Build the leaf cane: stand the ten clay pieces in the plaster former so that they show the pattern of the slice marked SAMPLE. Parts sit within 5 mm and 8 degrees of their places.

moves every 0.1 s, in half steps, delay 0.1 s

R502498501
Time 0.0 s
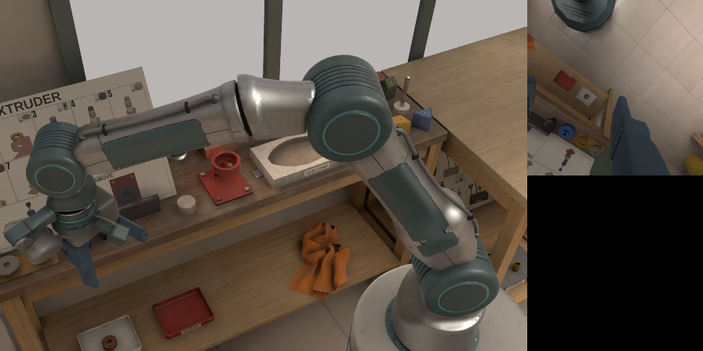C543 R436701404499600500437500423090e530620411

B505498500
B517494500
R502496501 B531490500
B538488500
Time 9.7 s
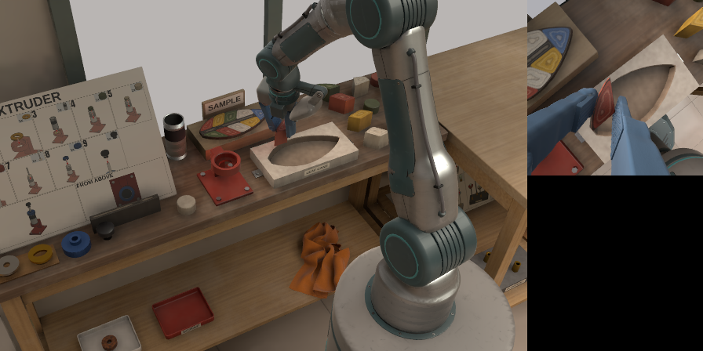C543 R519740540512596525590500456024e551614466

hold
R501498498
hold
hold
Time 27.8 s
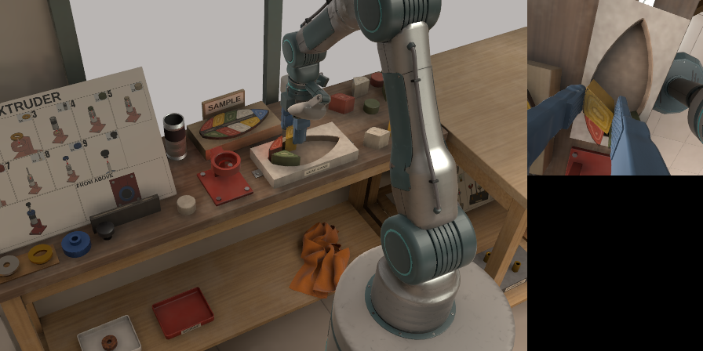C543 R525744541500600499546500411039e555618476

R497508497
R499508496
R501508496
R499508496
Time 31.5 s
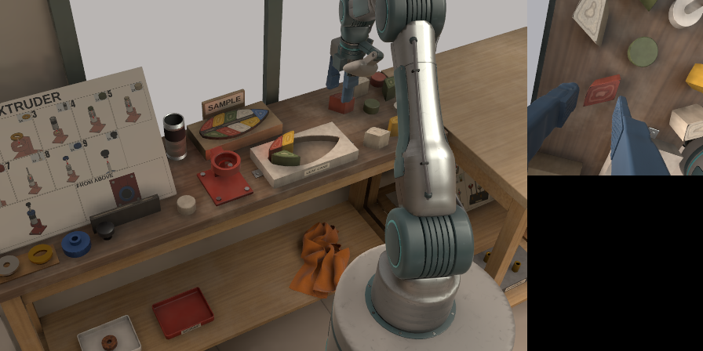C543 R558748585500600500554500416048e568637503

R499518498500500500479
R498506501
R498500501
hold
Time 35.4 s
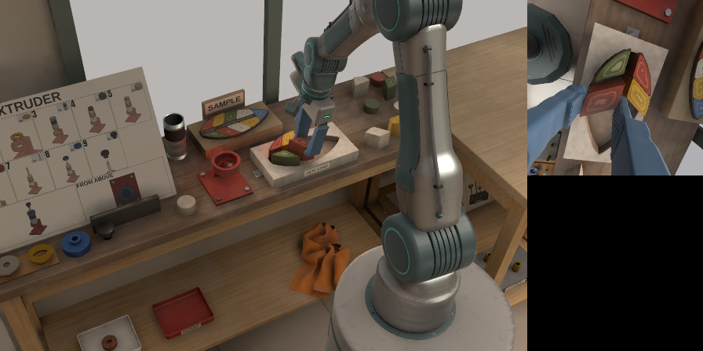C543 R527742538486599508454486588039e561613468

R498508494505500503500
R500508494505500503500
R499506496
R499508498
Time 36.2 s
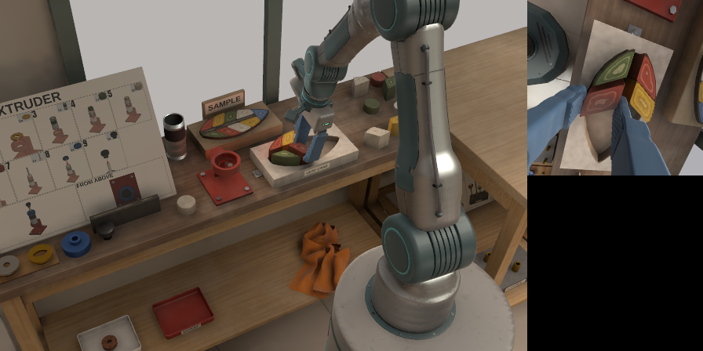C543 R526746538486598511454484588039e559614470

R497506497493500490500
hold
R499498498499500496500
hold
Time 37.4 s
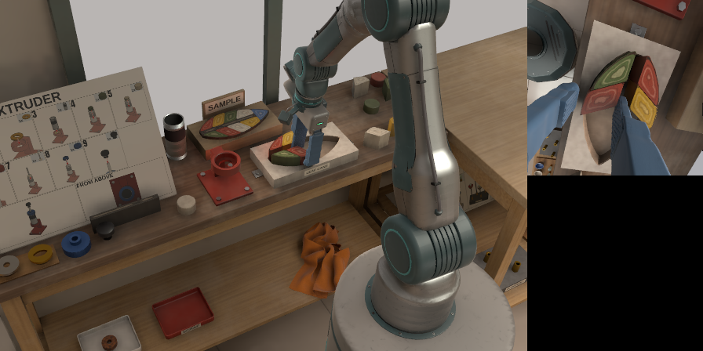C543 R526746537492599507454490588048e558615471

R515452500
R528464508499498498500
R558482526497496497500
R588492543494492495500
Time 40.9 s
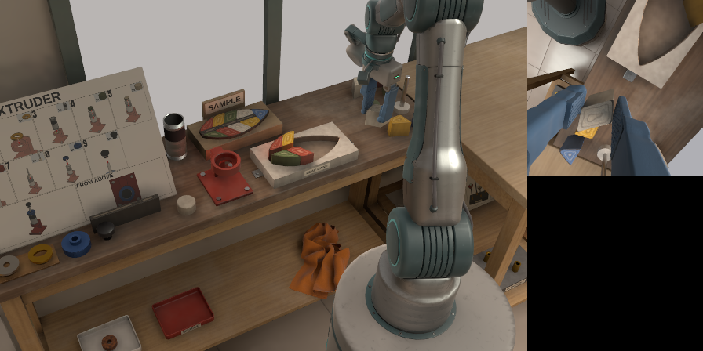C543 R567733557500600501424499565039e573616477

R461494468500394500500
R461496466500388500500
R461496466498388501500
R461496468498388501500
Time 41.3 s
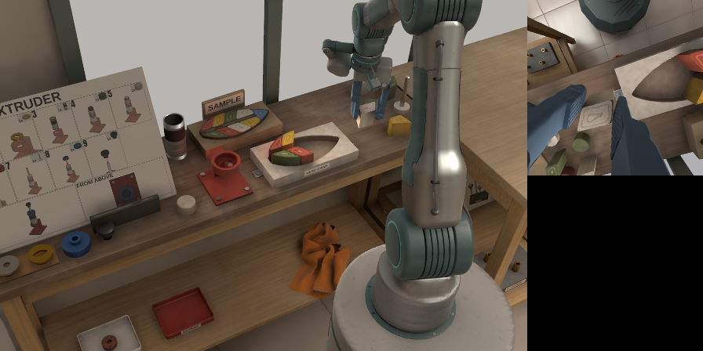C543 R560732551500600501400500495039e570614473

R459498466498388501500
R459496466501386502500
R461496466501388502500
R461496468501388502500
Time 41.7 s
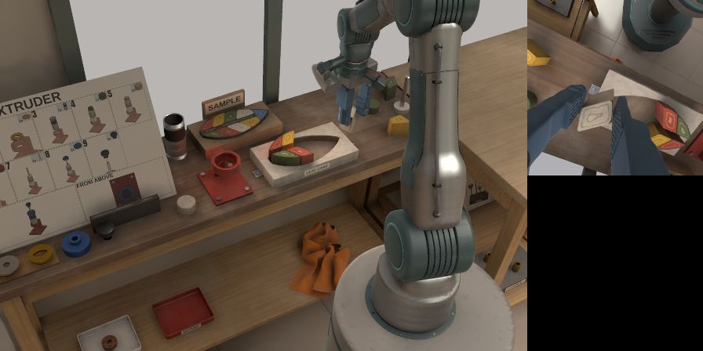C543 R551732544500600500433500425039e567612469

R461498468498388501500
R461496468498386501500
R463498467500388500500
R466498469501402502500
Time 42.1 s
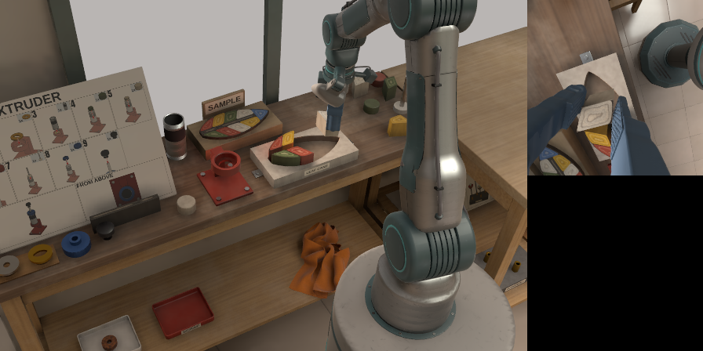C543 R544732538500600500506500400039e565611465

R472504475501420502500
R483524484500448500500
R493546490500474500500
R498550494500492500500
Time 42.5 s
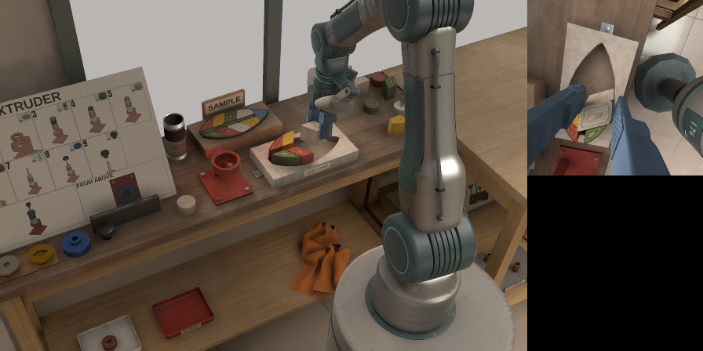C543 R539737535500600500545500411039e563612466

R499540496
R499520498
hold
R501496498
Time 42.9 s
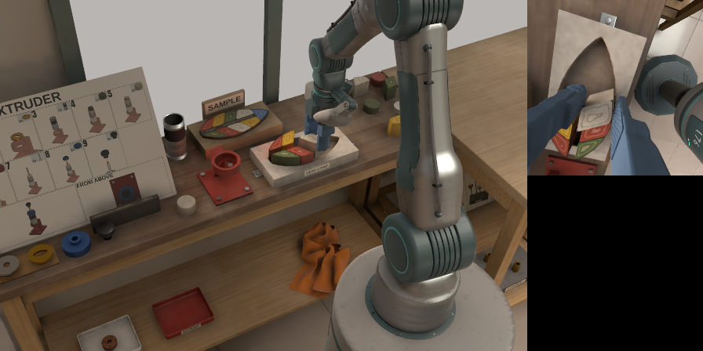C543 R539743535500600500546500411039e562614470

hold
hold
R499500498
R499504496500498500500
R498508494
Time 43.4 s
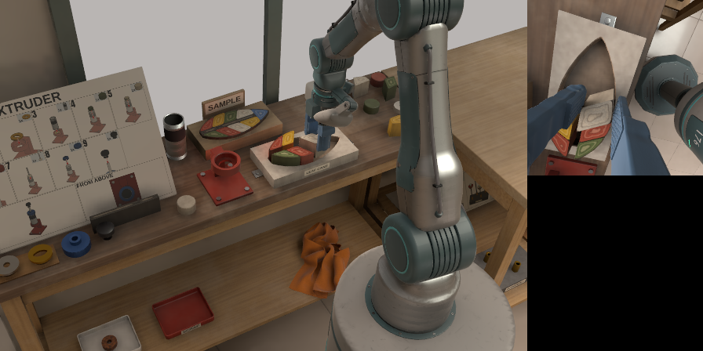C543 R539744535500600500546500411039e562614470

R496508495502498499500
R497508497
R499508496
R501510496
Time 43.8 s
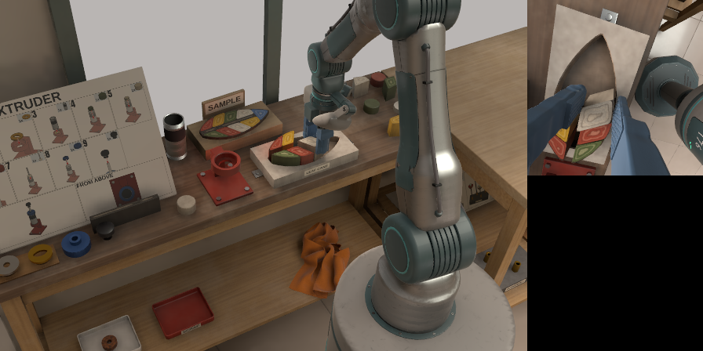C543 R539746534501600500547500412039e561614471

R501510496
R498508494
R496504493
R495502491
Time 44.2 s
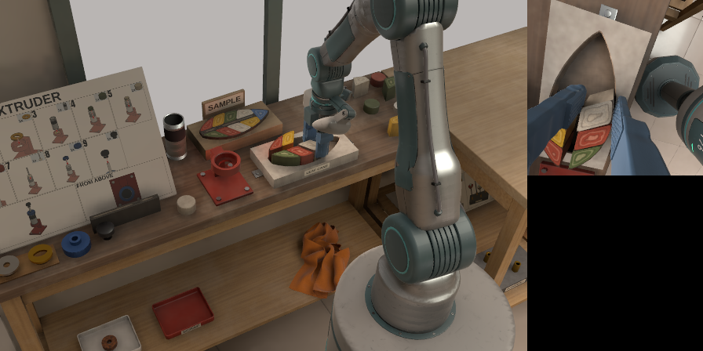C543 R538748534501600500547500412039e560615472

hold
hold
R501496496500498500510
R501496496500498500509
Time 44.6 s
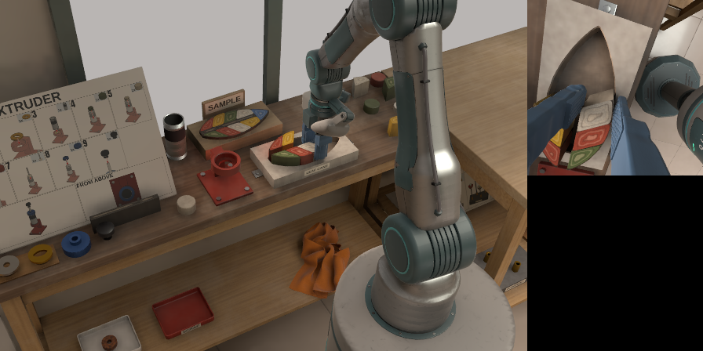C543 R538749533501600501547500412039e560615472

R502496493
R501492496500500500500
R501474498
R502454499
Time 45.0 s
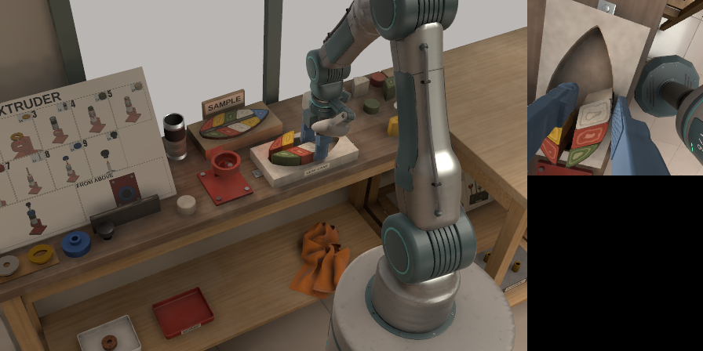C543 R538747533501600500547500412048e561614471

R509444508
R522452525500498500500
R544472556
R566488582500496500500
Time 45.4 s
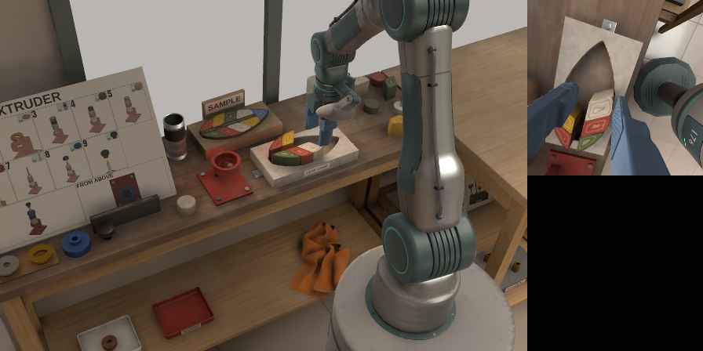C543 R542738538501600501548500412048e564613469

R580498601500494500500
R588498607500494500500
R590498611500494500500
R590498613502494499500
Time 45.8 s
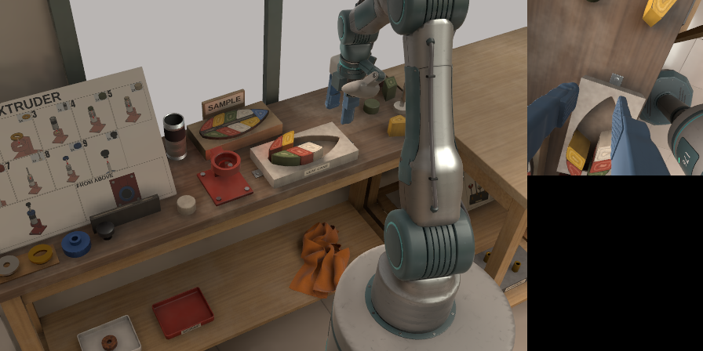C543 R559738560500600499551500414048e569620483

R590500613502494499500
R590500611502494499500
R590498611502492499500
R590498611
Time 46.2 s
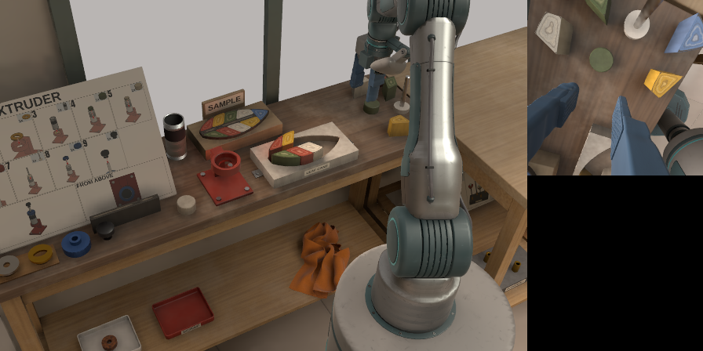C543 R577738583499600499555500417048e577631498

R587504610502494499500
R582510601502494499500
R563516577
R540516551504498499500
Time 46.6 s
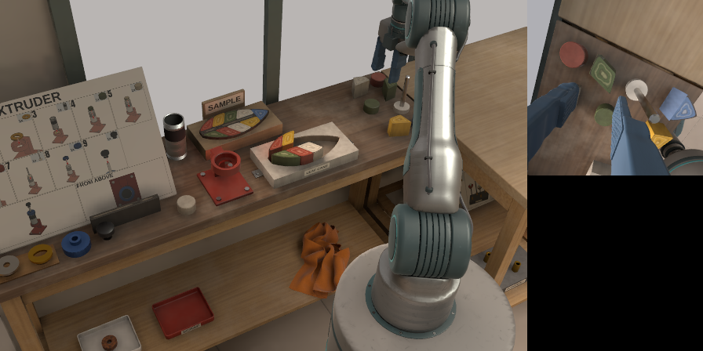C543 R593740603499600499558499419048e584649513

R517510522
R506502507
hold
hold
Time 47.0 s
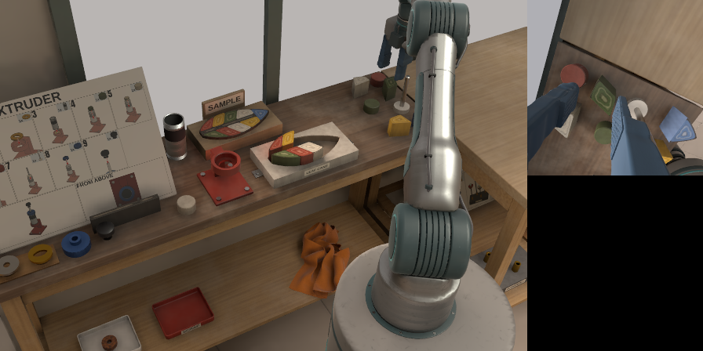C543 R595741606500600500559500419048e586652515

hold
R506512498499500498500
R510526497
R510538497
R505538496
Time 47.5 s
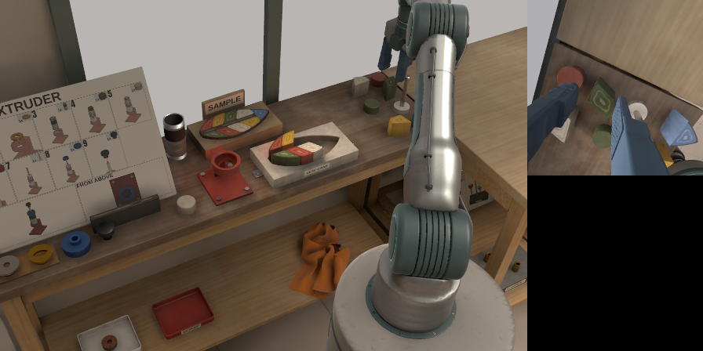C543 R597745607500600499559499419048e586655516

R501530496
R499520498502500499479
R498508499
R498502501
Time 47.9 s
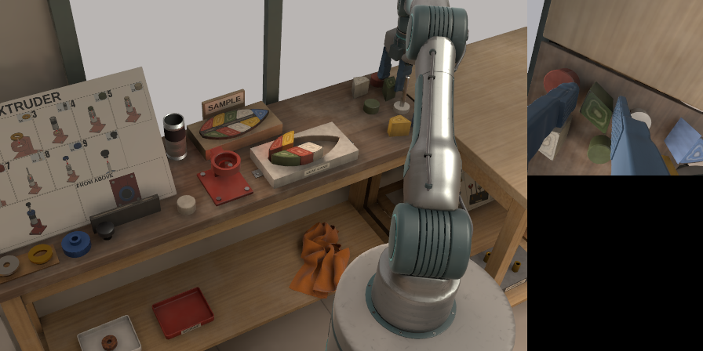C543 R597751607501600500559500419048e586656517

hold
R499496498
hold
hold
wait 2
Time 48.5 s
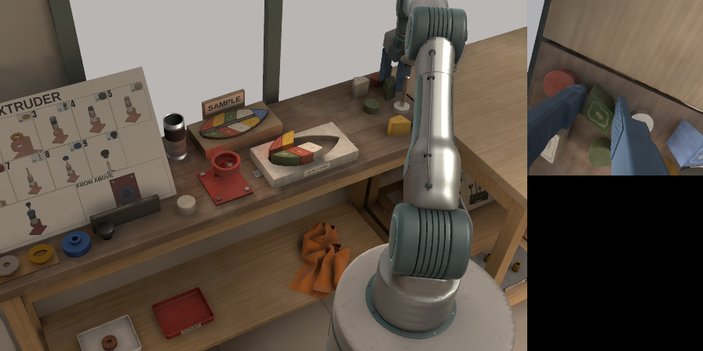C543 R597752607501600500559500419039e586656517

R499476498
R499452498
R494418493
R487404483498500501500
R464412463496502501500
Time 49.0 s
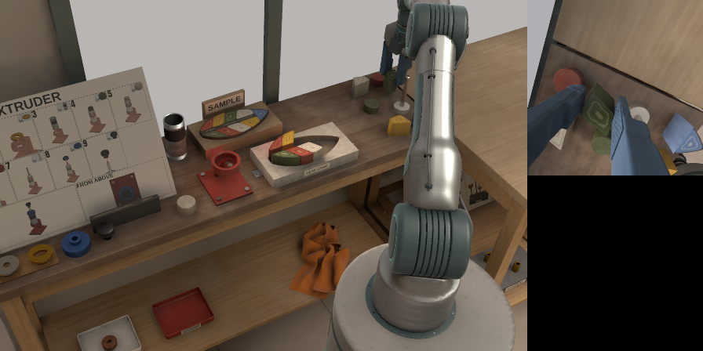C543 R596741607501600500559500419039e585651514

R440440441494504502500
R418470420494506500500
R407486411494506500500
R400496405492506500500
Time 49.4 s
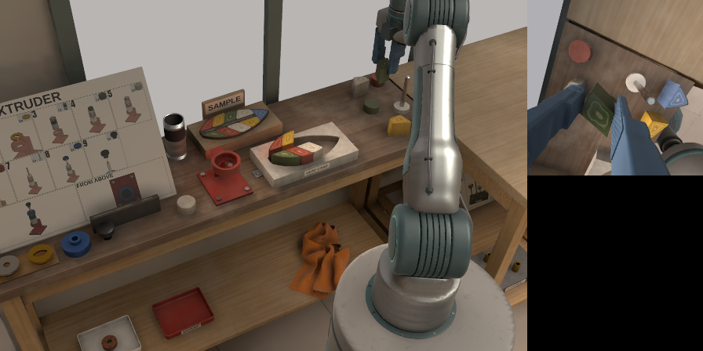C543 R583731594501600497556497417039e578637504

R400496405492506502500
R402496404492506502500
R402494404492506500500
R400496405492506500500
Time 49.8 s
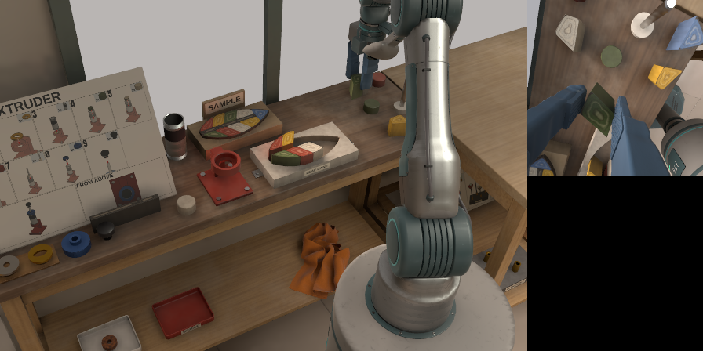C543 R564731575500600493553494415039e569627492

R400496405492506500500
R400496405492506500500
R406496409492506500500
R420500422492506502500
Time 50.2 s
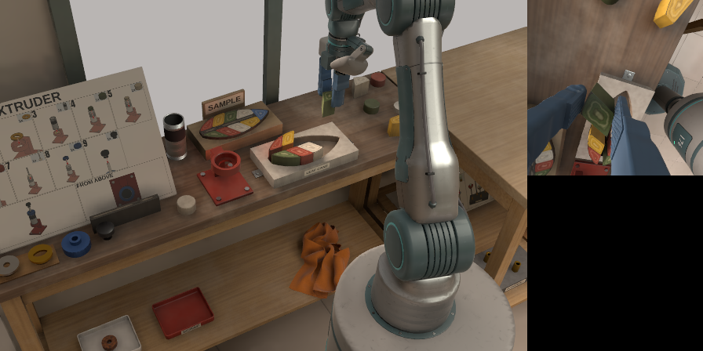C543 R544731556501599488549489413039e562620482

R438510439
R464530465496504501500
R485548484
R497548497
